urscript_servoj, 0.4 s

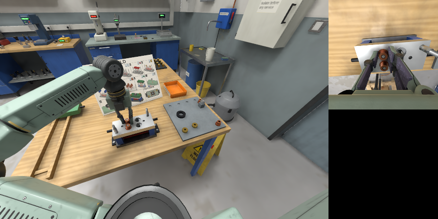R joints -66 105 71 117 68 99 -51, 624 24 109, 1 -1 -100, -8 -100 1, 26. Torso joints 620. Base. Camera 234 -28 495, 69 -24 -68, -33 -94 0
servoj([-1.1480, 1.8330, 1.2364, 2.0490, 1.1806, 1.7209, -0.8949])
rq_move(199)
set_torso([0.620])
set_base([0.000, 0.000, 0.0000])

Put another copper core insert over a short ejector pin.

servoj([-1.1451, 1.8564, 1.2054, 2.0234, 1.1491, 1.7443, -0.8886])
set_base([0.000, 0.000, 0.0002])
